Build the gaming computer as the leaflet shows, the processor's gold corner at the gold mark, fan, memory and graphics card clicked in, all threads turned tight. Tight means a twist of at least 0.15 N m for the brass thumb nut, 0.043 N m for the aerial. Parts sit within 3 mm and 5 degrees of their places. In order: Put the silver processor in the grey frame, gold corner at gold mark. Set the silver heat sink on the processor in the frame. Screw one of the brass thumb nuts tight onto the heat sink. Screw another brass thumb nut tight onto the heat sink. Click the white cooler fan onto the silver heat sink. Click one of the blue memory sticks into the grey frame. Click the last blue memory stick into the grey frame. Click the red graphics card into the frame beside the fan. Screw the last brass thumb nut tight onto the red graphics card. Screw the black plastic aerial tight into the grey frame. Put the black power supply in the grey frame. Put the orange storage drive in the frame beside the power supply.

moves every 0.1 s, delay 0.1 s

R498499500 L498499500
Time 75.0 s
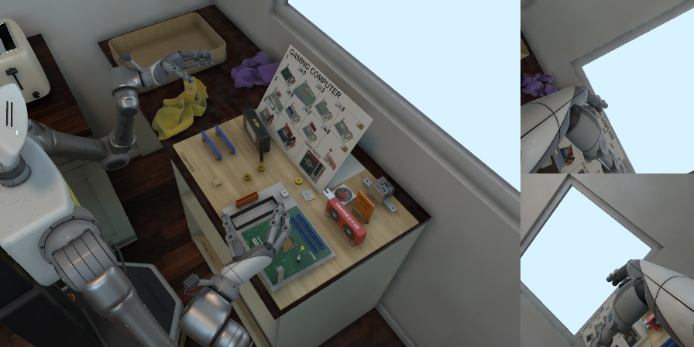C552 R497685369496494600598479503104t509490633i525612635m507613635r489613631e453778309 L456690498591483462460493408104t509510633i525388635m507387635r489387631e369779491

L498491502502499502500
L499478504505499506500
L500462506509498511500
L499449509512497516500
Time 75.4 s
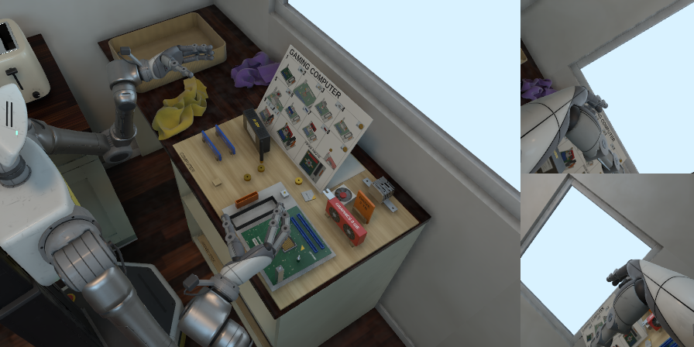C552 R498686367496493600598480502104t509490633i525612635m507613635r489613631e453778308 L458683498592491462461496408104t509510633i525388635m507387635r489387631e373772498

R495498506 L497505505498500500500
L497502503
L497502503499500500500
hold
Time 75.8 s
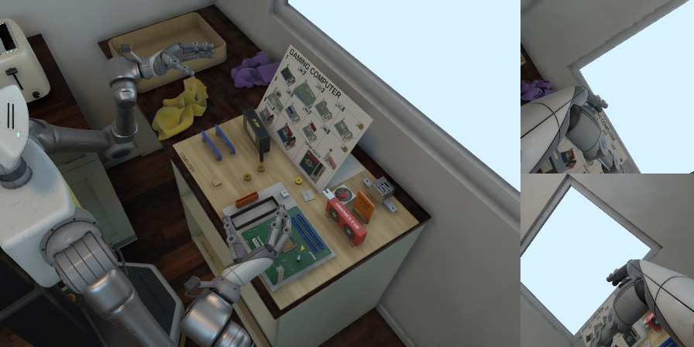C552 R497686369496494600598480503104t509490633i525612635m507613635r489613631e453778309 L457684498592490462461495408104t509510633i525388635m507387635r489387631e373772498

hold
L496499502
Le508501491
Le511503486
Le512503486
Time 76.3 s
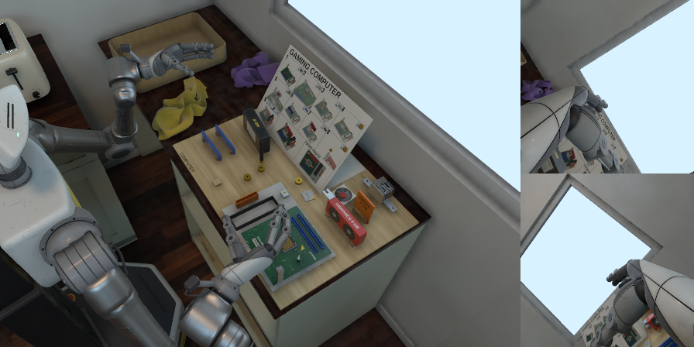C552 R496685370496494600598479503104t509490633i525612635m507613635r489613631e453778309 L456684500592490462461494408104t509510633i525388635m507387635r489387631e374773495

hold
hold
L499499500
hold
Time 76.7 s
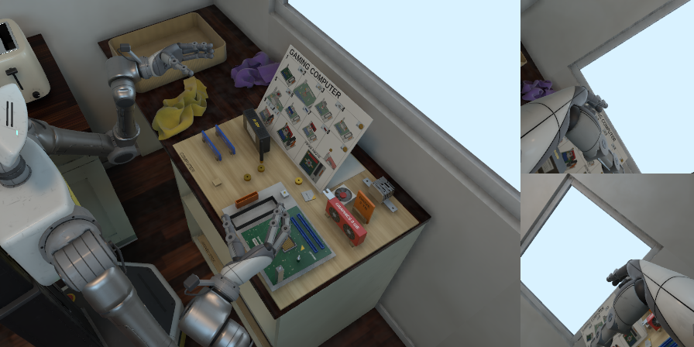C552 R497686369496494600598480503104t509490633i525612635m507613635r489613631e453778309 L457684499592491462461495408104t509510633i525388635m507387635r489387631e376773493

R498498501 L498499500
R498496500 L498496499
R498491500e500493501 L498491499e500493500
R498486500e499487501 L498486500e499487499
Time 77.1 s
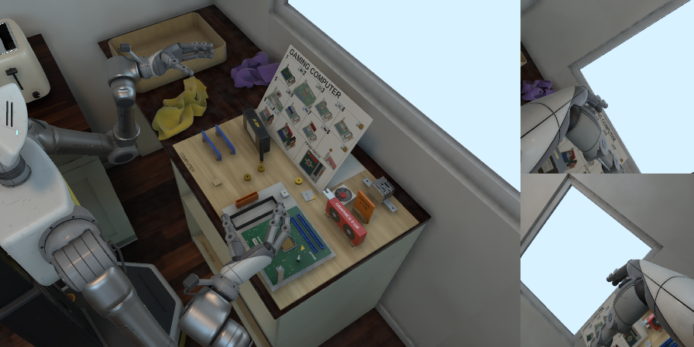C552 R497685369496494600598480503104t509490633i525612635m507613635r489613631e453776308 L457684499592490462461495408104t509510633i525388635m507387635r489387631e377772494

R498481500e499482501 L498481501e499482499
R498477500e502479500 L498477501e501479501
R499472500e505474498 L499473500e504475502
R499475500e503476499 L499476500e502477501
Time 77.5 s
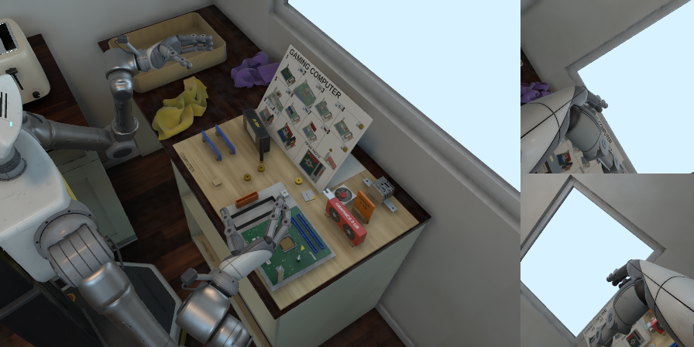C552 R497676369496494600598480503104t509490633i525612635m507613635r489613631e454767308 L457675499592490462461495408104t509510633i525388635m507387635r489387631e378763494

R498478500e500479501 L498479500e500479500
R498477500e501479501 L498478500e500479500
R498477500e500479501 L498478500e500479500
R498478500e500480501 L498478500e500479499
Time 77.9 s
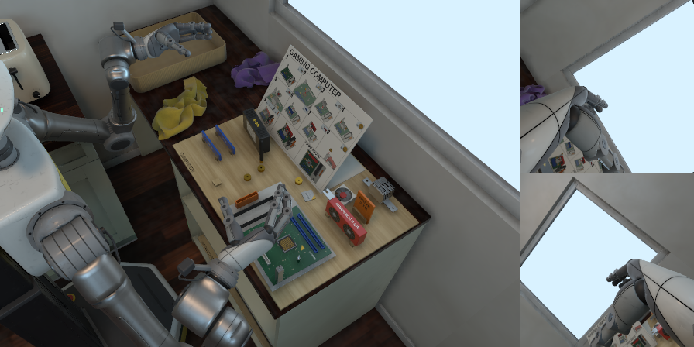C552 R497666369496494600598480503104t509490633i525612635m507613635r489613631e455758308 L457665499592490462461495408104t509510633i525388635m507387635r489387631e378753494

R498478500e500479501 L498478500e500479500
R498478500e500480501 L498479500e500479499
R498478500e500480501 L498479500e500479499
R498478500e500479500 L498477500e500479500
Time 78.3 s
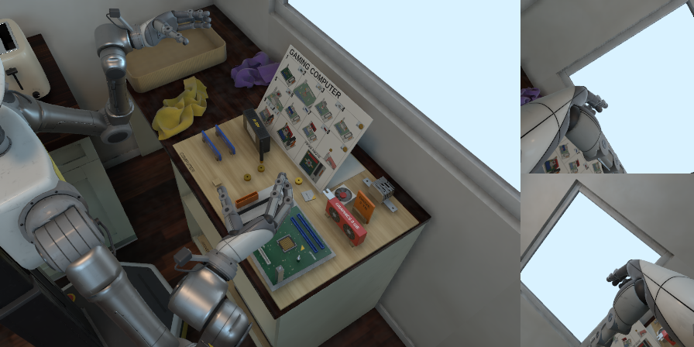C552 R497657369496494600598480503104t509490633i525612635m507613635r489613631e454749308 L457656499592491462461494408104t509510633i525388635m507387635r489387631e378744494

R498479500e500480501 L498478500e500479500
R498479500e500480501 L498479500e500480500
R498478501e501480501 L498479500e500480499
R499478501e500479501 L499479500e500480499
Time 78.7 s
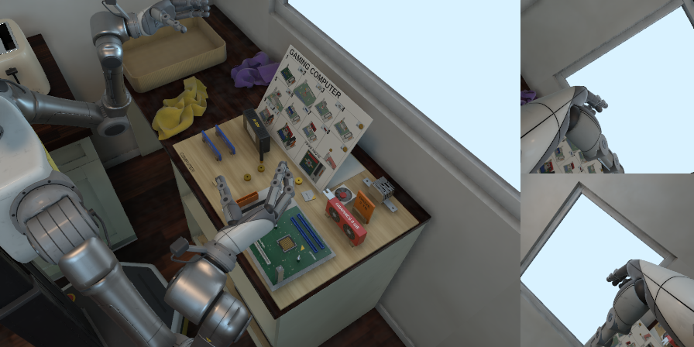C552 R497648369496494600598480503104t509490633i525612635m507613635r489613631e454740308 L457647499592490462461495408104t509510633i525388635m507387635r489387631e378735494

R498479500e500480501 L498479500e499480499
R498479500e500480501 L498479500e499480500
R498478500e501479501 L498478501e500479500
R498477500e501479501 L498478501e500479499
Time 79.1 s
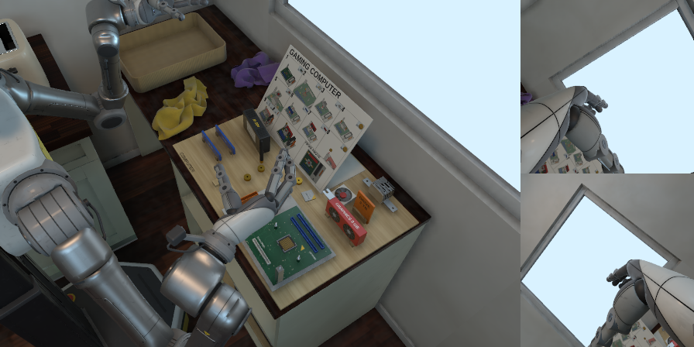C552 R497640369496494600598480503104t509490633i525612635m507613635r489613631e454731308 L457639499592490462461495408104t509510633i525388635m507387635r489387631e378727494

R498480500e498481502 L498481500e498481498
R498485500e495486504 L498486500e496485496
R498491500e496491503 L498491500e497491497
Re499497502
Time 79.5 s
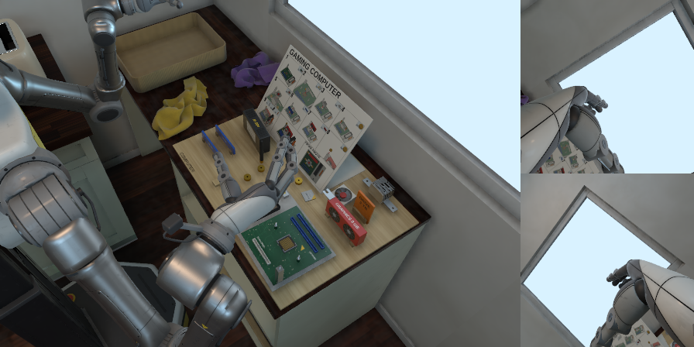C552 R497633369496494600598479503104t509490633i525612635m507613635r489613631e453725309 L457632499592491462462494408104t509510633i525388635m507387635r489387631e376720493

hold
hold
hold
hold
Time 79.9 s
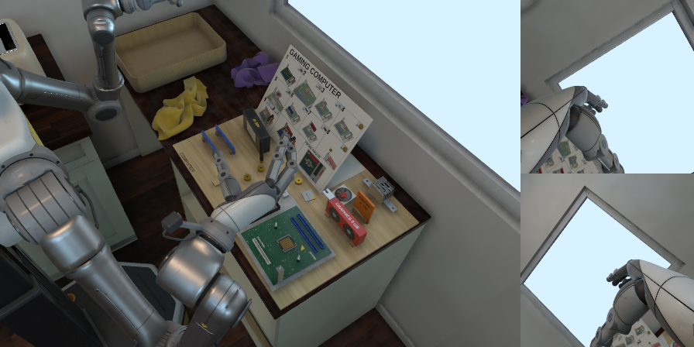C552 R497633369496494600598480503104t509490633i525612635m507613635r489613631e453725309 L457632499592491462461494408104t509510633i525388635m507387635r489387631e376720493

B501499500
L498498500 B505492496
B512481491
B520470486
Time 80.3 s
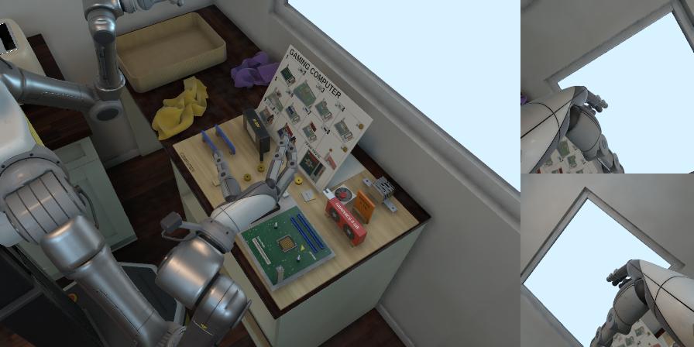C552 R499632367497494600598479502104t509490633i525612635m507613635r489613631e456725306 L461631497591490461460495408104t509510633i525388635m507387635r489387631e382720492

B527460481
B531453478
B533448476
R497498498 B534448475
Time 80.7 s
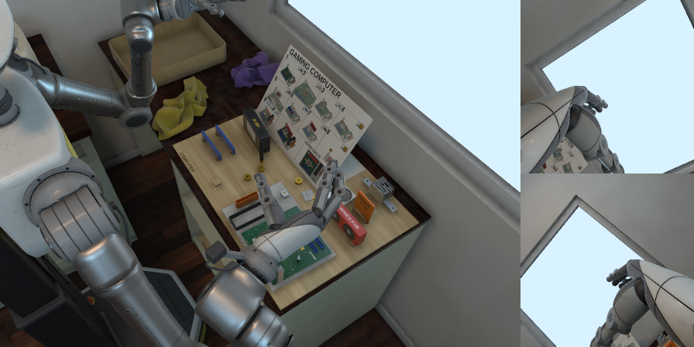C552 R522633351503494600598480496104t509490633i525612635m507613635r489613631e473725294 L492632483589491455455494411104t509510633i525388635m507387635r489387631e410720483

B532450476
B529455479
B523464483
B517475488
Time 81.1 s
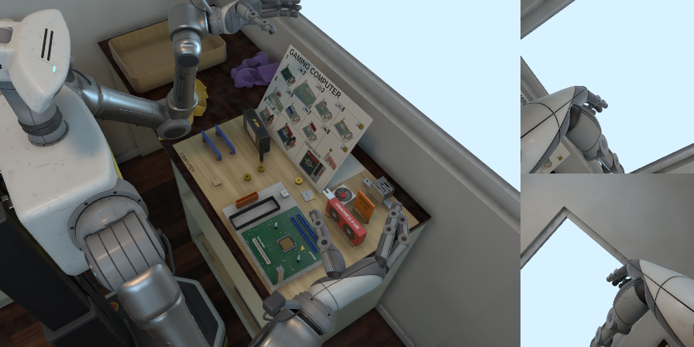C552 R541633333510494599597480489104t509490633i525612635m507613635r489613631e488725280 L519631467586491450449495414104t509510633i525388635m507387635r489387631e438720473

B509486493
hold
hold
hold
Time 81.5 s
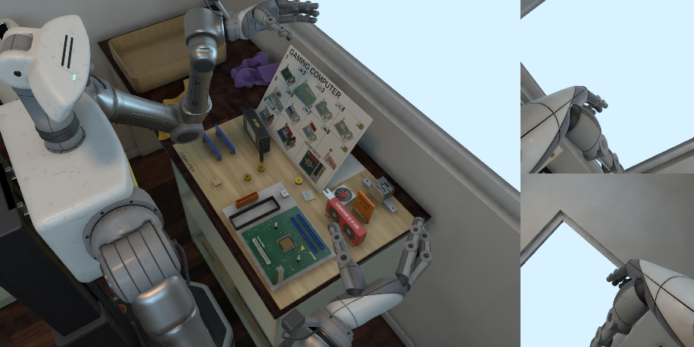C552 R543632331511494599597479488104t509490633i525612635m507613635r489613631e491724277 L523631465585490449448495415104t509510633i525388635m507387635r489387631e443720471

hold
hold
hold
hold
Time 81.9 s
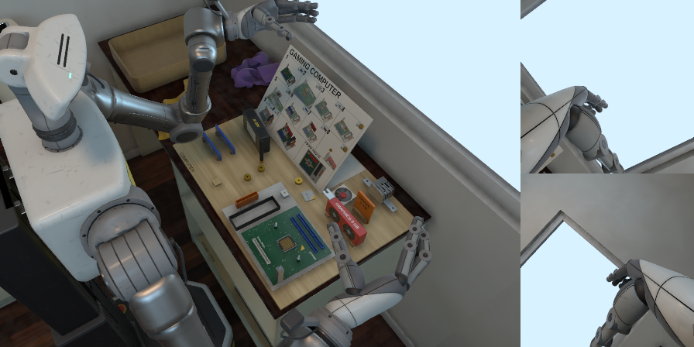C552 R544633330511494599597480488104t509490633i525612635m507613635r489613631e491725277 L524631464585491449448495415104t509510633i525388635m507387635r489387631e443720471

hold
hold
hold
hold
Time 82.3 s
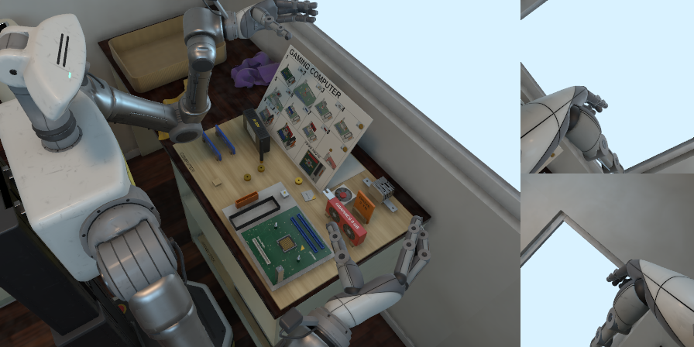C552 R543632330511494599597480488104t509490633i525612635m507613635r489613631e491725277 L523631465585490449448495415104t509510633i525388635m507387635r489387631e443720471

Li498500500m499509500r500503500
Li496500500m499532493r499527500
Li493500500m499556471r499558481
Li494500500m501550453r500561454
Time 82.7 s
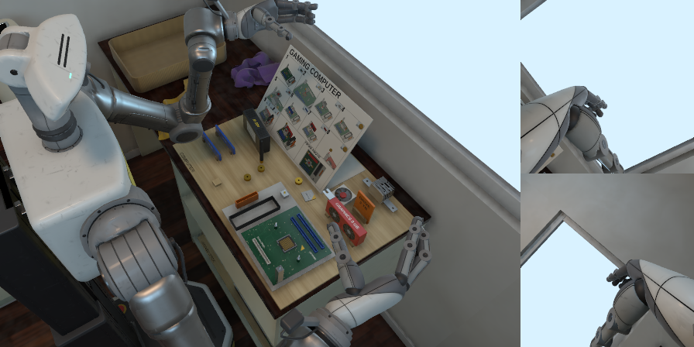C552 R544632330511494599597480488104t509490633i525612635m507613635r489613631e491725277 L523631465585490449448495415088t509510633i520388635m504425625r488421628e443720471

Lm503528456r501535447
Lm502508476r501511467
Lm500502491r501502488
Lr501500493
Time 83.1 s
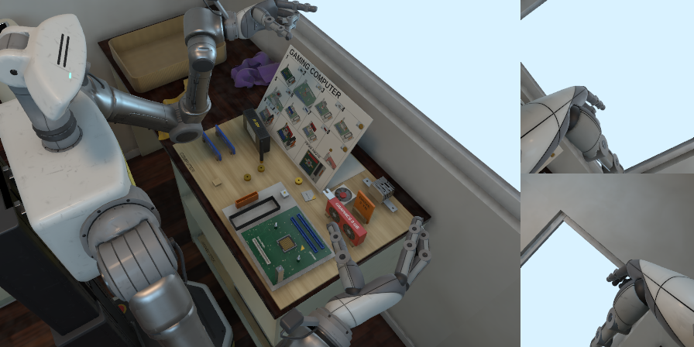C552 R544632330511494599597480488104t509490633i525612635m507613635r489613631e491725277 L523631465585490449448495415074t509510633i517388634m507453581r489457577e443720471

hold
L499502500t500496500i499507501e497501503
L502513499502498502500t501492501i499511501e487503511
L506526499503496505500t502490501i500512501e482508508
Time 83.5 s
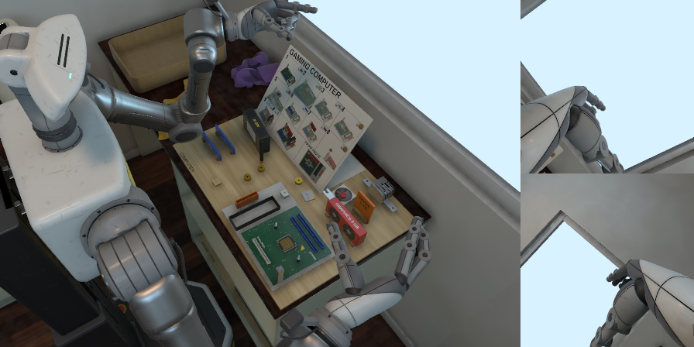C552 R544632330511494599597480488104t509490633i525612635m507613635r489613631e491725277 L524634464586492450449495414065t509506634i516395635m507453580r489456571e441721473

L509540498505494507500t502490500i500510500e482515495
L511550495505492509500t502490499i500510496e479518493
L511556492505491510500t502490496i500510493e477516497
L509557491506491511500t502490493i500510491e479516492
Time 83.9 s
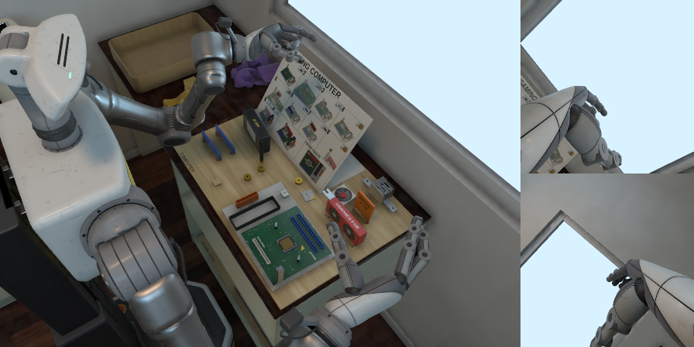C552 R544632330511494599597480488104t509490633i525612635m507613635r489613631e491725277 L529654463591506460460495409044t512492633i516410631m507453580r489456571e432727471

L507559491505491512500t503491491i500504495e483518483
L505559489505491512500t501496495i500504495e483512492
L504559488504491512500t501497496e484510496
L502558488504491512500t500497501i501505499m500500499e487511488
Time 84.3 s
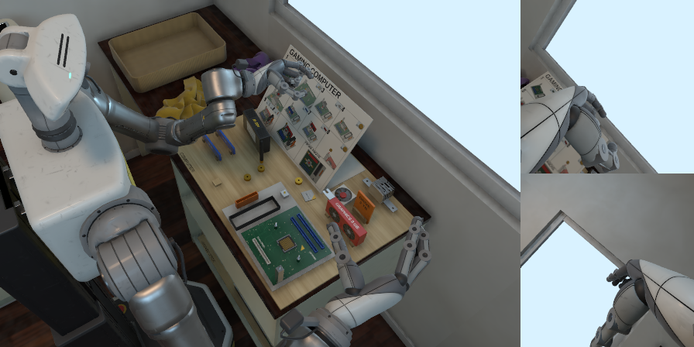C552 R544632330511494599597480488104t509490633i525612635m507613635r489613631e491725277 L532680459593525474474497404032t514483624i516417624m507453580r489456571e424733467

L501558487503492512500t500502502i500499500m500500499e490508490
L501558486503491512500t500500499i500499500m500500501e493505495
L501558487503491513500t500499497m500500501e497504494
L502559487502491513500e502501496
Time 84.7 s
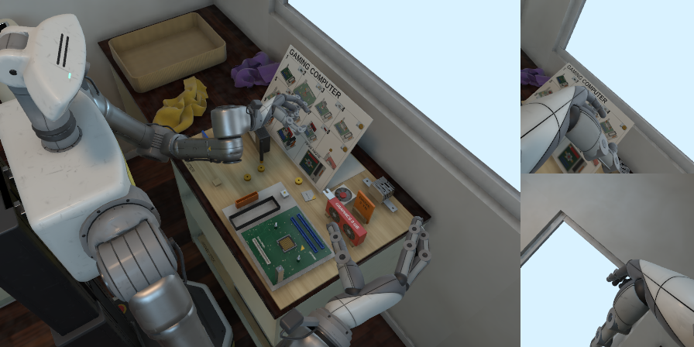C552 R543632330511494599597480488104t509490633i525612635m507613635r489613631e491725277 L533706453590542488487498401031t514482624i517417624m507453581r489456571e420737463

L503559487501491513500e505502492
L503558488501491513500e506505482
L503559487501491513500e507506475
L504558487500491513500e509505473
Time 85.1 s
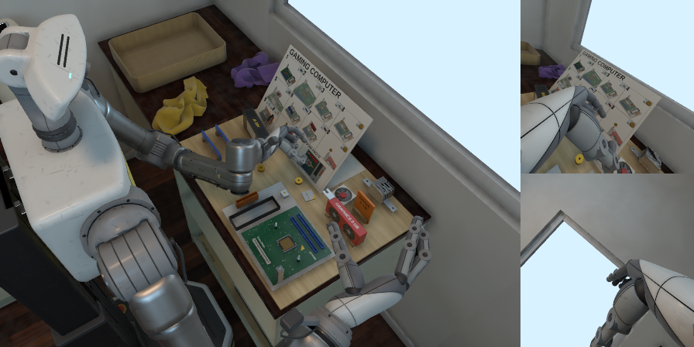C552 R544632330511494599597480488104t509490633i525612635m507613635r489613631e491725277 L535733449582558500501499400030t514482623i517417624m507453581r489456571e422738457

L505558488499491513500e512503471
L505557489499491513500e514501472
L505553490499491512500e516499473
L505545492499492510500e516497476
